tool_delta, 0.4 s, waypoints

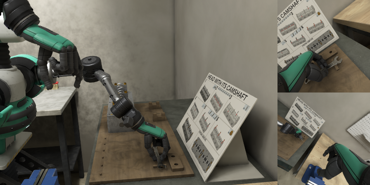R -181 126 588, 0 100 0, 100 0 7, 30, tips 15 16 125, 15 78 126, 6 44 74, -10 40 66, -22 39 59. L 47 464 837, 7 100 -7, -100 7 -6, 8, tips 15 -36 124, 24 -59 125, 6 -59 125, -10 -40 63, -21 -39 57. Base. Camera 1341, -1 26 97, 100 5 0

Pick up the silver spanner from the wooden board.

R500500500500500500501t500500500m500500500r500500500l500500500 L501499489500500500492t502475489i498513495m500512494r500500496l500500497 B500500500
